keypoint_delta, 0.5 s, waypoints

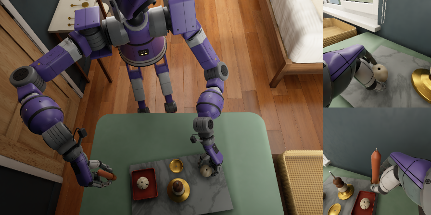R -256 752 136, 57 82 2, 4 1 -100, 12, tips 16 28 124, 16 65 125, 7 45 62, -11 43 56. L 114 1004 201, -33 82 -47, -81 0 58, 34, tips 15 -12 125, 15 -78 125, 6 -44 75, -10 -40 66. Base. Camera 1828, -8 88 47, 100 9 0

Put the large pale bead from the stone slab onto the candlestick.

R500500500501499488500499512t502523492i503478492m500500500r500500500 L500500500515500489485500511t501482497i501519496m500500496r500500497
